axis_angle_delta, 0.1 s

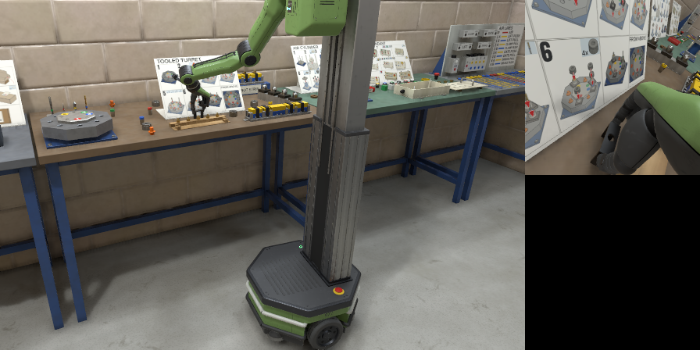R 344 -528 907, 8 -15 -98, -88 -48 0, 26, tips 15 18 124, 14 75 125, 6 44 72, -10 41 64. Base. Camera 826 1432 1472, -35 -84 -41, -93 38 3

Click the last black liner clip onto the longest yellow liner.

position: 0.1 0.1 0.6; rotation: -0.83 0.55 0.11 0.1; gripper: 1.1; thumb: 0.3 3.2 -0.9; index: 0.5 -3.1 -0.9; middle: 0.0 0.0 -0.3; ring: 0.0 0.0 -0.3
base: 0.0 0.0 0.0
